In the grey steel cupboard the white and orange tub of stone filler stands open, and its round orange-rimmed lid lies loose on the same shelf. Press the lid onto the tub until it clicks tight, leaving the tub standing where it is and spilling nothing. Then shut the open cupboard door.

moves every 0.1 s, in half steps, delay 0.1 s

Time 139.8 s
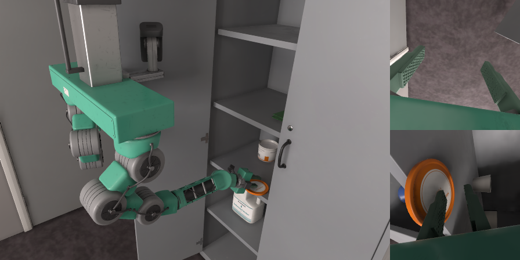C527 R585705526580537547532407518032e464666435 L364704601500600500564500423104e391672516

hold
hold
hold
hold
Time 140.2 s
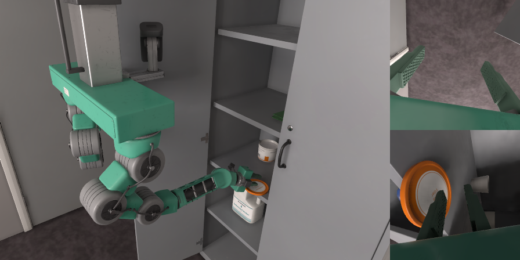C527 R585704526580537547533407518032e464666435 L364704602500600500564500423104e391672516

R487500489503502492500
R469500479507506486500
R450504468512510477500
R442502461514512471500
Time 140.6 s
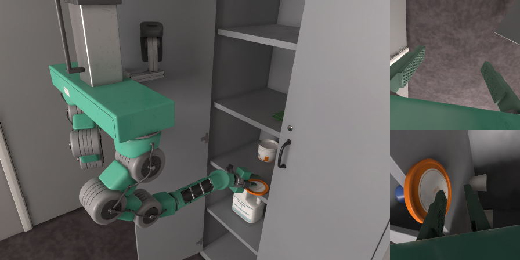C527 R581704523584531546527405515032e458671430 L364704602500600500564500423104e391672516

R443502463514510471500
R455504472515506474500
R472518484513498479500
R487532495510492482500
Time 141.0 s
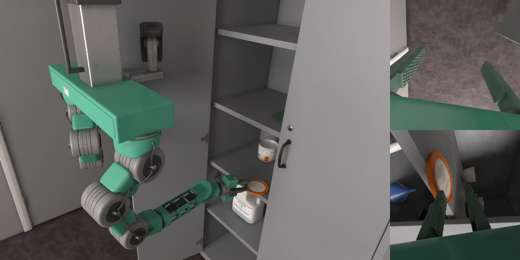C527 R570706517590511543510401504032e450684420 L364704601500600500564500423104e391672516

R497538501507490486500
R499538504506488489500
R499524504
R499512502501496498500
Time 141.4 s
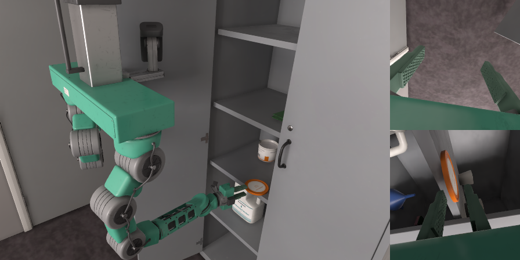C527 R569713517587501550501400500032e449691421 L364704602500600500564500423104e391672516

hold
hold
hold
R509500505
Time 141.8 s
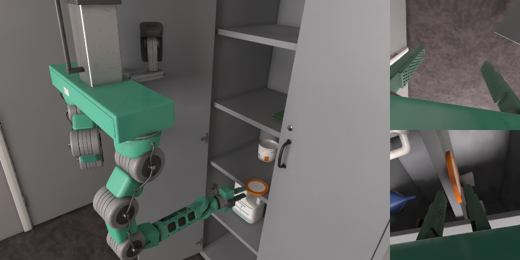C527 R569713517586500550500400500032e449692421 L364704602500600500564500423104e391672516

R518500510
R525498513
R523500512
R514500507
